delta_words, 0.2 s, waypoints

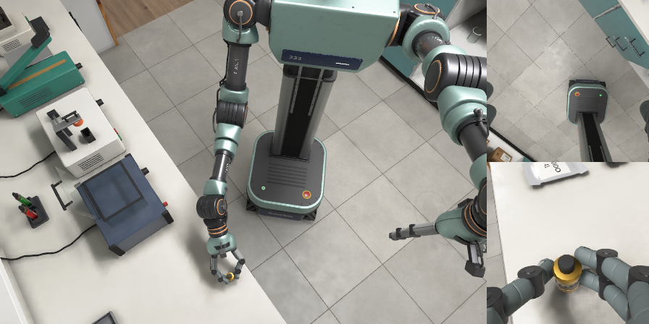R -44 1179 169, 22 62 -75, -96 0 -28, 17, tips 0 -19 146, 12 14 146, -12 17 147. L 372 709 167, 0 100 1, -99 0 16, 126, tips 0 75 145, 12 -74 147, -12 -74 147. Camera 1213, 0 90 43, 100 0 0

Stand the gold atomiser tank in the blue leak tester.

R up 2 close 16t500518492i500488495m500486495 L right 0 tipaway 0
